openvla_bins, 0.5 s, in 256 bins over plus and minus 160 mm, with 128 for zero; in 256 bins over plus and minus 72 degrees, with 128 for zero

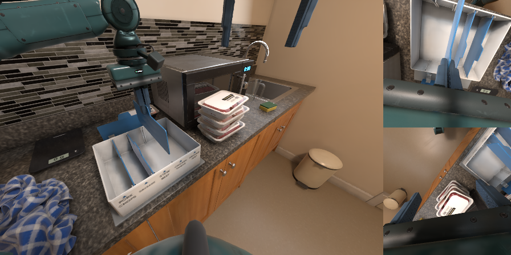R 122 -160 232, 0 80 60, -100 -1 2, 110. L -134 -54 370, 2 80 59, -77 39 -50, 3. Base. Head 1 37. Camera 1324, 0 -80 -60

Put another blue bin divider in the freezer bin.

128 128 128 128 128 128 255 125 139 143 121 132 123 0 128 128 128 128 128
